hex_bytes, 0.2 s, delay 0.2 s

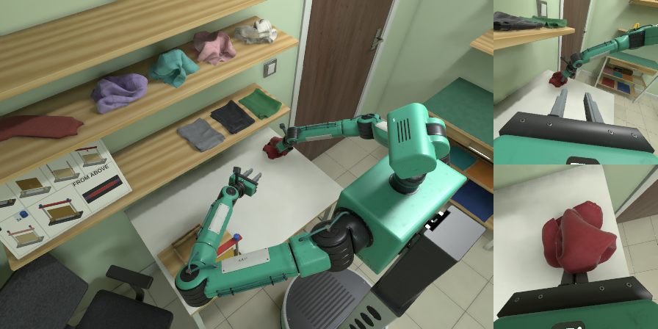R 180 1367 1217, -24 92 32, 81 1 58, 3. L 25 1081 833, 51 31 80, 84 1 -54, 33. Base. Camera 1405, -1 77 63, 100 1 0

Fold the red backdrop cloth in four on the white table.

79F7E171E8177EA7B4FFF80982382180280C807B2D800800800
